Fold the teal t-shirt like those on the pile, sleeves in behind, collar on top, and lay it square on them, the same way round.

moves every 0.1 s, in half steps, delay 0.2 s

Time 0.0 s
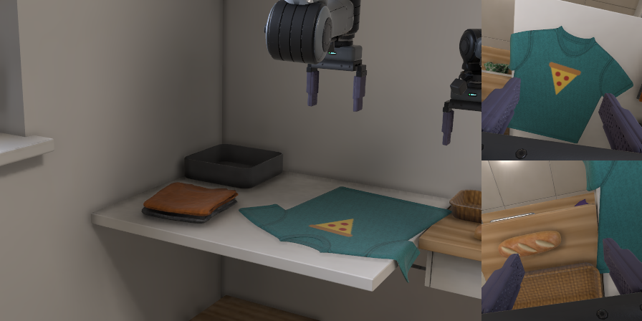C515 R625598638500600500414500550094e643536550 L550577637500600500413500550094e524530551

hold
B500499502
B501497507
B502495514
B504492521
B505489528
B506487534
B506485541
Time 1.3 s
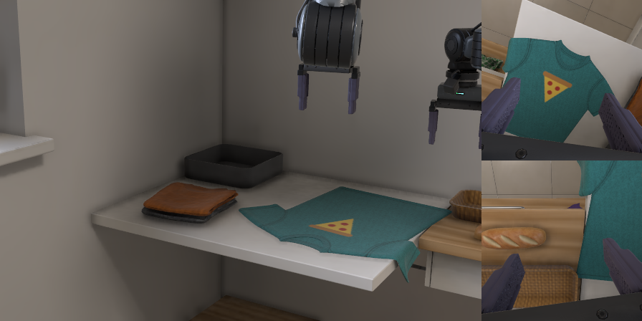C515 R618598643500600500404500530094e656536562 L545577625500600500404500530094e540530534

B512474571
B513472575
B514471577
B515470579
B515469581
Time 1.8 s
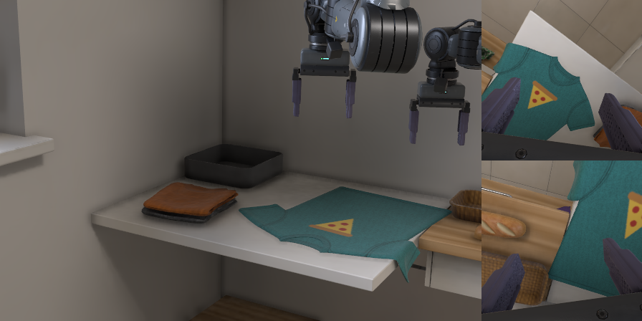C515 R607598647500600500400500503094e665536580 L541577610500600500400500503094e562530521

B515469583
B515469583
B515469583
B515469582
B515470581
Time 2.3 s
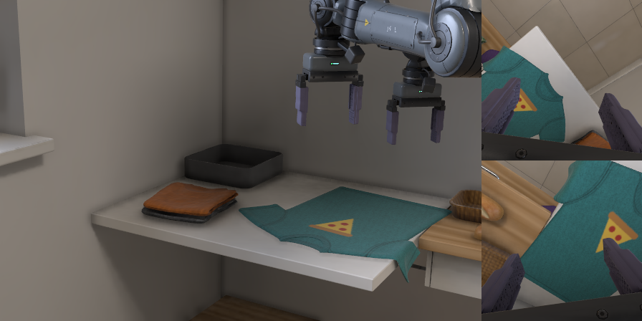C515 R594598647500600500404500472094e670536602 L543577592500600500404500472094e591530514

B514471580
B514471577
B513472574
B512473570
B512475567
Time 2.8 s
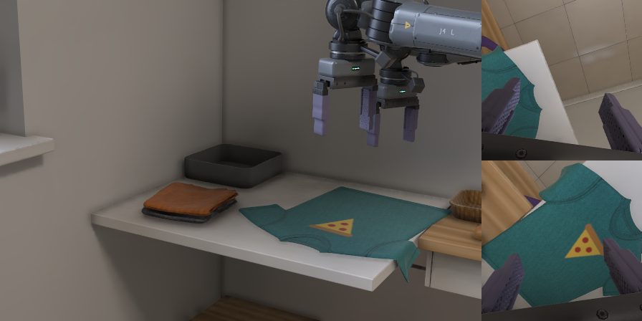C515 R581598644500600500417500444094e668536623 L550577576500600500417500444094e618530516

B511477563
B510479557
B509480552
B508482546
B507484540
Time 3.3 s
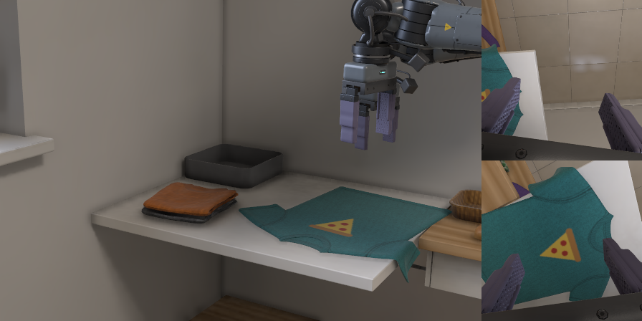C515 R573598639500600500433500426094e662536639 L558577565500600500433500426094e639530523

B505487534
B504490528
B503492521
B502495514
B501497507
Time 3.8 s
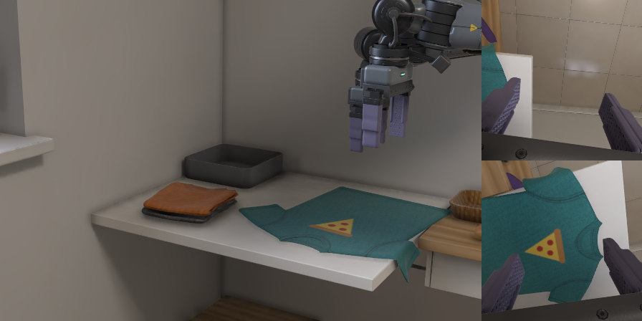C515 R568598635500600500444500417094e658536646 L564577560500600500444500417094e649530528

hold
hold
hold
R500500500
R501500506500504500500 L498500507500504500500
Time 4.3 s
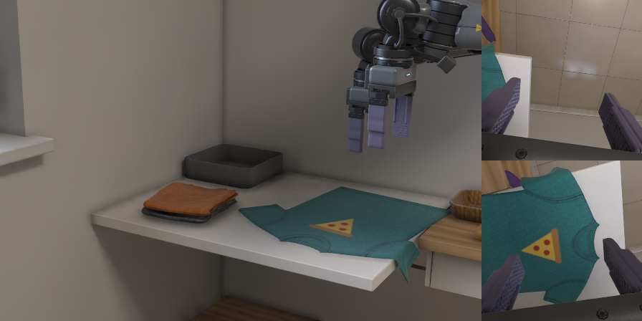C515 R568598634500600500445500416094e657536647 L565577559500600500445500416094e649530528

R501498514500508500500 L493502514500508500500
R502498526500512500500 L488504526500512500500
R504498534500516500500 L485504533500516500500
R504498524 L489502523e475508492
R500498508500504500500 L496502507500504500500e481502482
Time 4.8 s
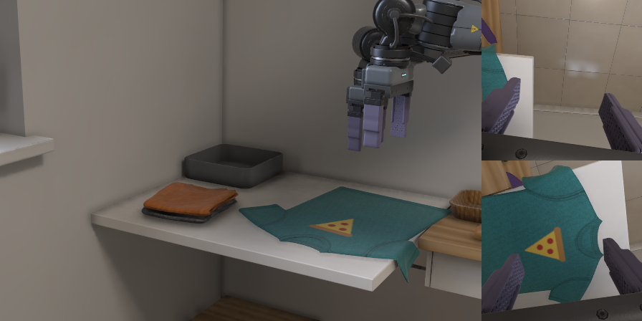C515 R568598638500600500439500421094e659536648 L564578563500600500439500421094e645532528

R500500498500502500495 L500500498500502500495e484500479
R502498518500510500500 L492502518500510500500e480506495
R505496544500520500492 L480506544500520500492e466514513
R505496563500530500500 L472508561502528500500e452520522
R506494566500534500493 L469508564502534500497e449520527
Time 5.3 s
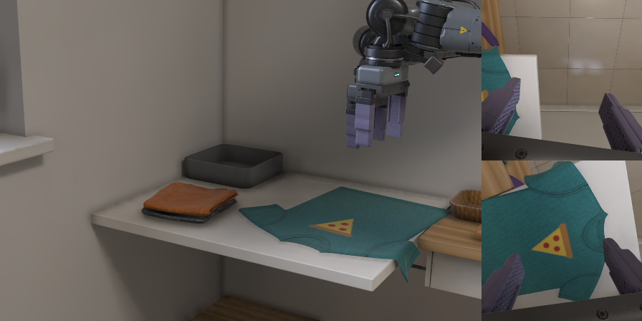C515 R569597643500600500433500426094e660537649 L561579568500600500433500426088e638534526

R509494568500534500500 L468510568500536500500e449518534
R509494570502534500497 L468510570500534500497
R509496568502534500500 L468510568500534500500
R507494568500534500497 L470508567500534500497
R507494568500534500500 L470508567502534501500
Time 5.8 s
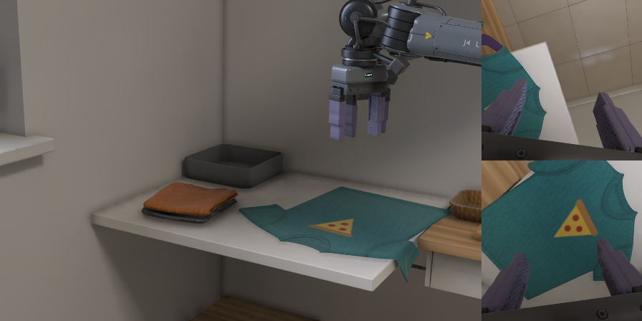C515 R571596662500600500413500451080e662537653 L553581586500600500413500451080e624538536

R507494568500534500497 L468510568502534501497
R509494568500534500500 L468510568500534500500
R509494568500534500497 L468508568500534500497
R509494570502534500500 L470508567500536500500
R509494570502534500497 L470510567500534500497
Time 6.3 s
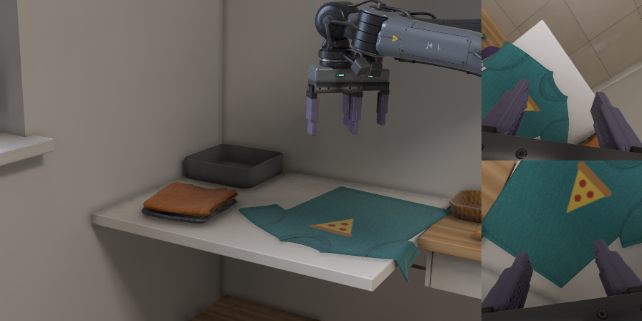C515 R573594680500600500402500482071e660537657 L544584605500600500402500482071e611540549

R507494568500534500500 L468510568502534500500
R509496568500536500497 L468508568502534500496
R509494568500534500500 L469508566500534502500
R507494568500534500497 L468508568500534502500
R507494568500534500500 L468510568500534500500
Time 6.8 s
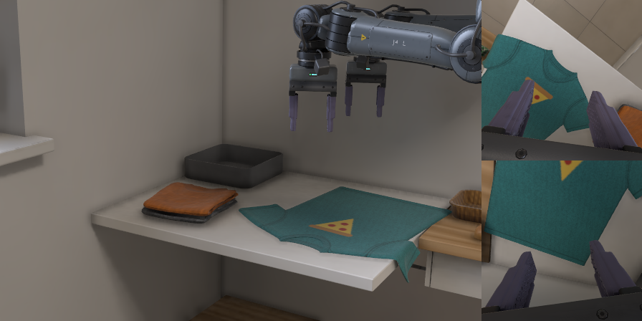C515 R576593700500600500401500515065e657535662 L535587624501600500401501515064e600537563

R509494568502534500497 L468510568502534500495
R508494566502534500500 L470508563502532500500
R507496562500530500500 L471508559500530500500
R505496554500526500500 L474506552500528502500
R505496544500522500500 L480504544500524502497
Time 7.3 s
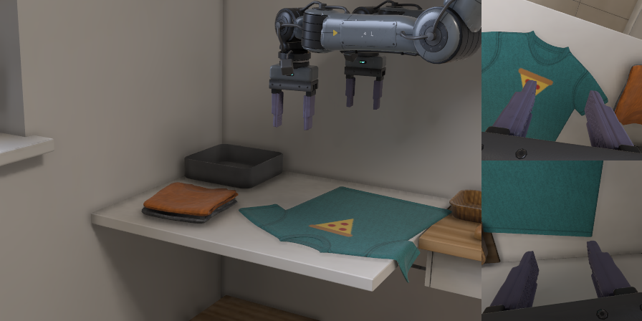C515 R578591718500600500411500546059e652532669 L527589642501600500411501546059e587529577

R506498532500518500500 L487504532500516500500
R501498522500512500497 L489502521502510500500
R500500510 L494502510
L499502502
R502500500
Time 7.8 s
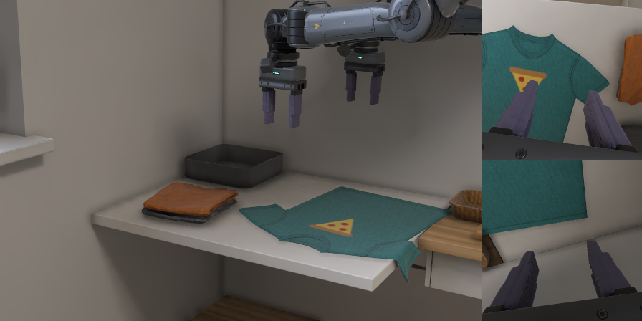C515 R579591728500600500420500560059e649530673 L522590651500600500420500560056e581524583

hold
hold
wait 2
R500508500e502510501 L500508500e500508500
R500518500e502520501 L500518500e500520502
R500530500e502532500 L500530498e500532500
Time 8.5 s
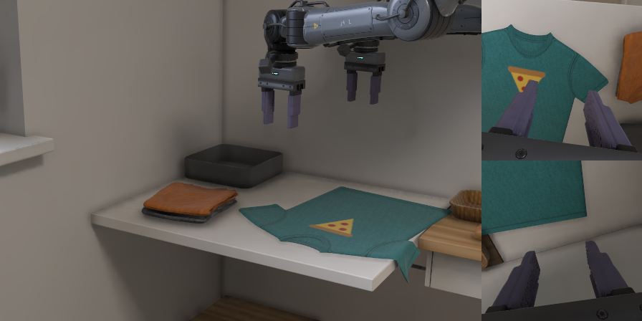C515 R579591728500600500420500560056e649530673 L522591652500600500420500560056e581524584

R500540498e500538500 L500540500e500538500
R500548500e498540499 L500548500e498540500
R500550500e498540499 L500550500e499540502
R500544500e500540500 L500544500e500540500
R500540500e500540500 L500540500e500540500
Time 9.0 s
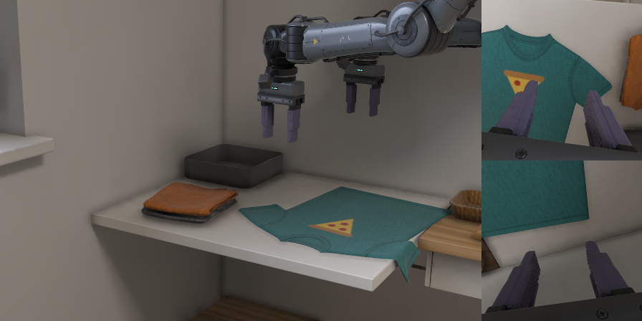C515 R579601728500600500420500560056e649540673 L522602651500600500420500560056e580534584

R500540500e500540500 L500540500e500540500
R500538500e500540500 L500538500e500540500
R500538500e500540500 L500538500e500540500
R500540500e500540500 L500542500e500540500
R500540500e500540500 L500538500e500540500
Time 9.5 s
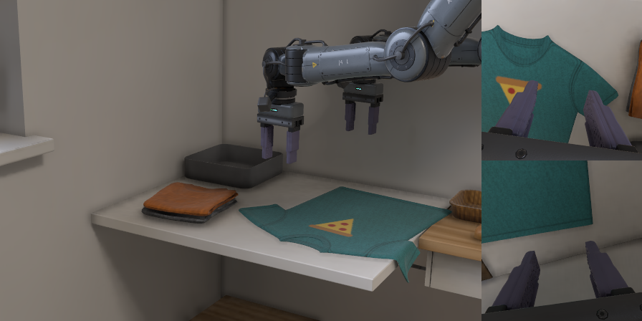C515 R579613728500600500420500560056e649551672 L522613652500600500420500560056e580545584

R500540500e500540500 L500538500e500540500
R500538500e500540500 L500540500e500540500
R500538500e500540500 L500540500e500540500
R500540500e500540500 L500538500e500540500
R500540500e500540500 L500538500e500540500
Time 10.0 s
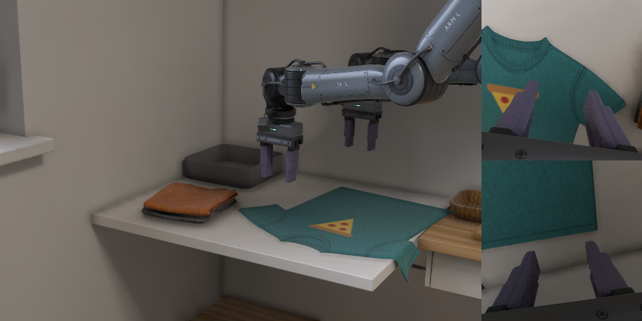C515 R579624728500600500420500560056e649562672 L522624652500600500420500560056e580556584

R500538500e500540500 L500538500e500540500
R498538500e500540502 L500538500e500540500
R498532500e502540501 L500534500e502540500
R500522500e502536501 L500524500e502538500
R502512500e502522501 L500512500e502522500
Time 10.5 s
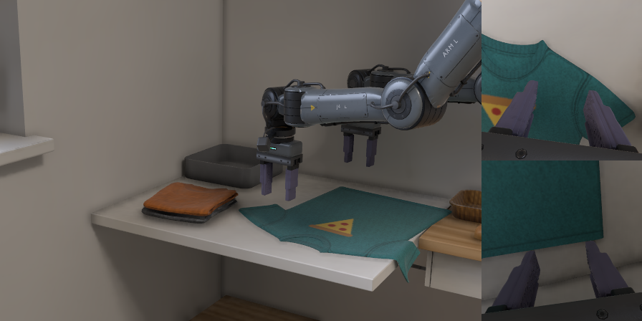C515 R579635728500600500420500560056e649573673 L522635652500600500420500560056e580567584

R500504500
hold
hold
hold
R500504500 L500504500
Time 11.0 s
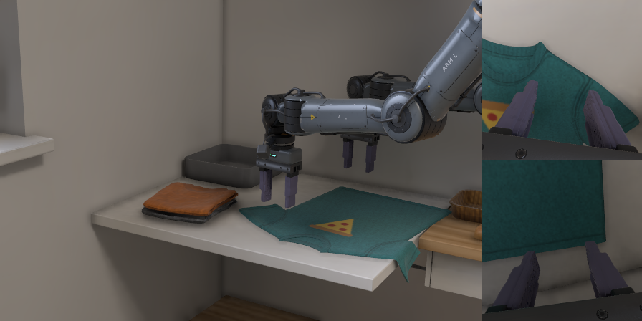C515 R579637728500600500420500560056e650576673 L522637652500600500420500560056e581570583

R500508500 L500508500
R502514500 L500514500
R502522500 L500520500
R502528500 L500526500498502500500
R500530500 L502532500
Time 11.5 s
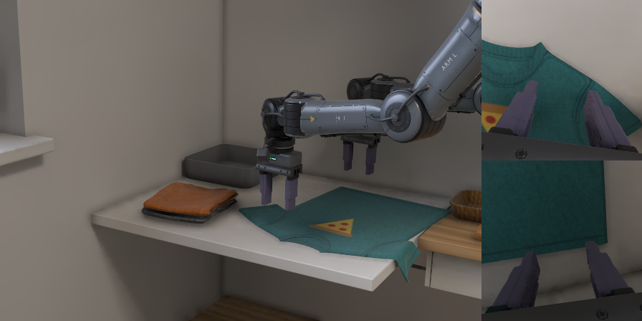C515 R580640728500600500420500560056e649576672 L522640652500600500420500560056e580570584

R502534500502500500500 L502534500
R502534500 L501536498
R504534499 L501534498
R502532501 L500530500
R502528501 L500526500
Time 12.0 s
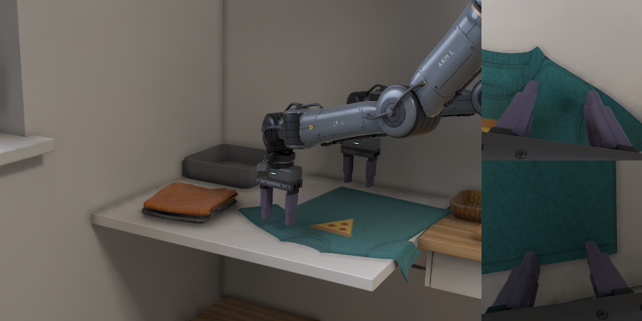C515 R580649728500600500420500560056e647575672 L523649651500600499420500561056e578568585

R500522500 L502524500
R500516498 L502516500
R500510500 L500508500
R500506500 L500506500
hold
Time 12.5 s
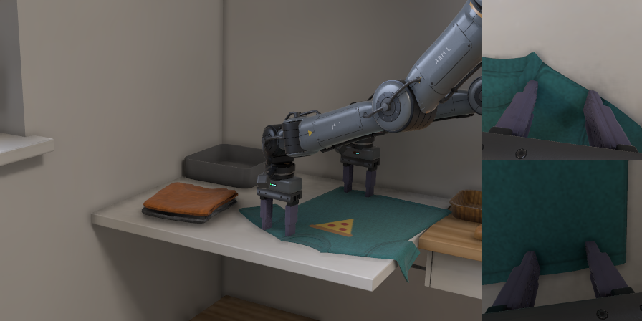C515 R580654728500600500420500560056e646575672 L523654651500600499420500561056e577566587

hold
hold
R501506498500502500492 L501506498500500500492
hold
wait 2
R503506497500500500503
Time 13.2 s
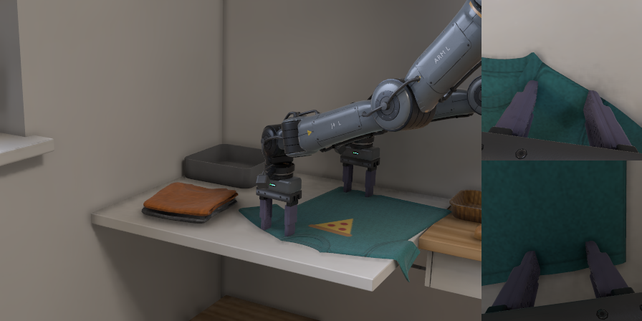C515 R580654728500600501421500561052e646575672 L523654651500600500420500561056e576566587

L503504497500500500503
R503506497500498500496 L503504497500500500496
hold
L503506497500500500494
R503506497500500498491 L503506497500500500490
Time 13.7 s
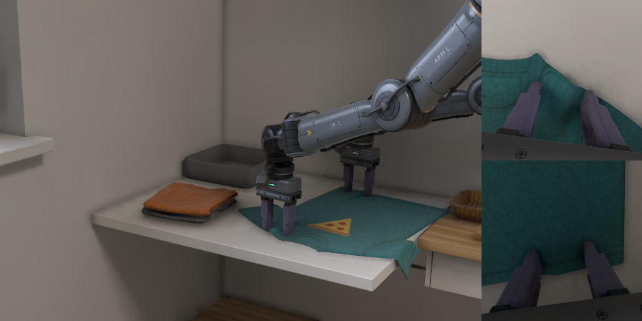C515 R580654728500600501420499560051e646575672 L522654651500600500420500561051e577566587

hold
R504506499500500500503 L503504497500500500504
hold
hold
hold
